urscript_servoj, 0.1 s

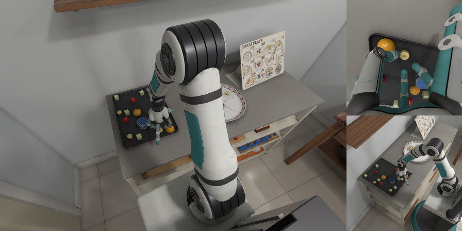R joints 0 25 122 0 32 -45, 499 3 898, 0 0 -100, 71 71 0, 41, tips 0 -29 146, 112 -37 130, 17 23 147, -17 23 147, -111 -36 131. Torso joints 700. Base. Camera 9 155 1639, 55 -26 -79, -43 -90 0
servoj([-0.0054, 0.4433, 2.1300, 0.0003, 0.5633, -0.7784])
rq_move(189)
set_thumb([0.000, -0.029, 0.146])
set_index([0.112, -0.037, 0.130])
set_middle([0.017, 0.023, 0.147])
set_ring([-0.017, 0.023, 0.147])
set_little([-0.111, -0.036, 0.131])
set_torso([0.700])
set_base([0.000, 0.000, 0.0000])

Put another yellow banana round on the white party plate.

servoj([-0.0050, 0.5101, 2.1244, 0.0007, 0.4999, -0.7794])
rq_move(204)
set_thumb([0.000, -0.024, 0.146])
set_index([0.113, -0.036, 0.129])
set_middle([0.013, 0.018, 0.147])
set_ring([-0.014, 0.019, 0.147])
set_little([-0.113, -0.036, 0.129])
